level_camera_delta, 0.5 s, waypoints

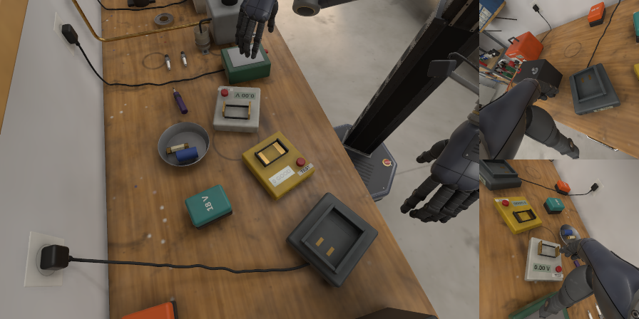R 55 433 585, 0 100 0, -49 0 -87, 96, tips 15 -12 123, 21 106 124, 4 106 125, -13 107 122, -28 104 102. L 329 425 165, 0 100 0, 49 0 87, 96, tips 15 12 123, 21 -106 124, 4 -106 125, -13 -107 122, -28 -104 102. Camera 627, -1 89 45, 100 1 0

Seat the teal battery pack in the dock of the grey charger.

R500539500500500500500 L500539500500500500500
